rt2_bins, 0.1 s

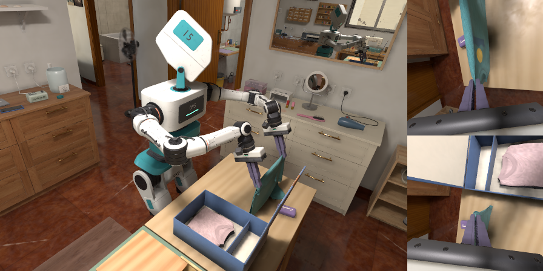R 571 -74 197, 44 0 -90, -90 1 -44, 4. L 576 224 198, 44 -1 -90, -90 1 -44, 5. Base. Camera 839 -940 924, -47 73 -50, 82 58 6

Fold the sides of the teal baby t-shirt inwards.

0 122 128 122 128 128 128 253 122 128 122 128 127 128 241 128 128 128
